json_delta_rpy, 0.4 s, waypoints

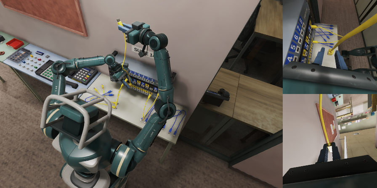R 467 22 1495, 26 96 -12, -96 27 0, 14. L 477 -3 1076, -5 -68 -73, -99 15 -7, 34. Base. Camera -128 -345 1929, 54 23 -81, 44 -90 4

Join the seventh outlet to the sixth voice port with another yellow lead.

{"right": {"position": {"x": -0.3, "y": 0.8, "z": -0.2}, "grip": 0.00}, "left": {"position": {"x": -0.1, "y": -0.1, "z": -0.3}, "rotation": {"roll": -0.3, "pitch": 0.3, "yaw": 0.4}, "grip": 0.00}, "base": {"forward": 0.2, "left": 0.3, "turn_left": 0.0}}
